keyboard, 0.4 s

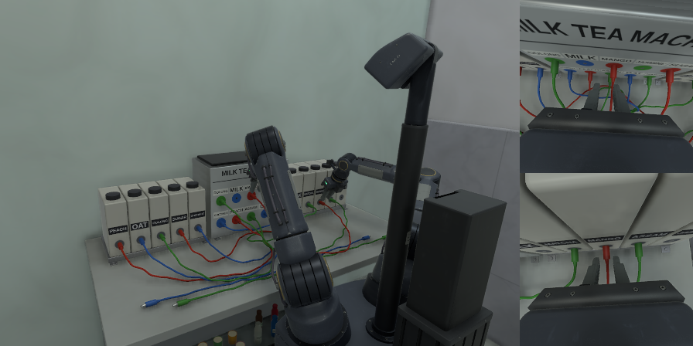R 324 529 1474, -26 87 43, 86 0 52, 24. L -4 422 1251, -26 86 44, 86 0 51, 24. Base. Camera 632, 1 27 96, 100 -3 0

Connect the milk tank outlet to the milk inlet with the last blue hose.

R> d15 r31 s38 e7 L> a44 r7 s82 q7
